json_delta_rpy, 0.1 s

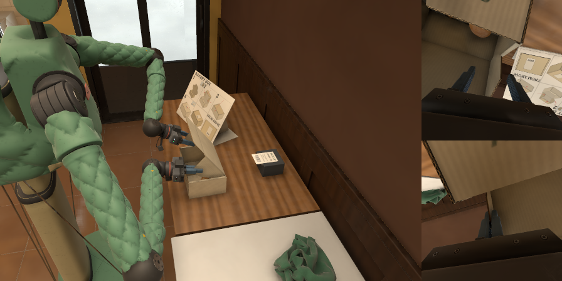R 537 -213 956, 96 -25 -14, 26 96 7, 2. L 568 4 960, 86 -9 -50, 6 100 -7, 71. Base. Camera 199 -1155 1895, 30 73 -61, 93 -37 1

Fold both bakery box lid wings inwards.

{"right": {"grip": 0.00}, "left": {"position": {"x": -3.0, "y": 0.4, "z": 1.8}}}
